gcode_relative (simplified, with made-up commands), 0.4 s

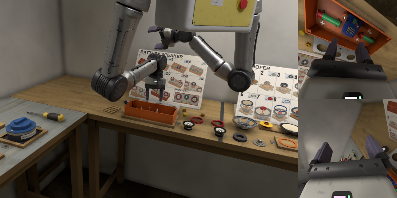R 410 -71 362, 83 52 -21, 12 -54 -83, 94. L 250 9 104, -6 3 -100, 54 84 -1, 52. Base. Camera -627 608 519, 78 -51 -37, -52 -85 7

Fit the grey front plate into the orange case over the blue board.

T2 G91 G1 X11.3 Y-29.3 Z-3.2 A4.7 B8.3 C38.7 S51.8
